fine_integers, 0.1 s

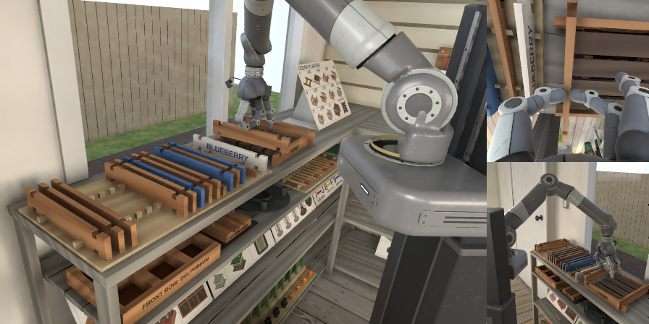R 313 -507 99, 0 1 -100, -59 -81 -1, 5, tips 0 -16 158, 30 94 176, 0 13 160, -30 95 176. Base. Camera 434 618 448, -9 -92 -39, -100 7 6
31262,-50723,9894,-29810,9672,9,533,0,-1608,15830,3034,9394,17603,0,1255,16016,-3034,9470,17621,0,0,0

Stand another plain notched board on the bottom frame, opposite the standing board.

31275,-50833,9378,-29795,9664,72,0,0,-1056,15526,3034,9401,17597,0,329,15483,-3034,9452,17627,1,-3,-2
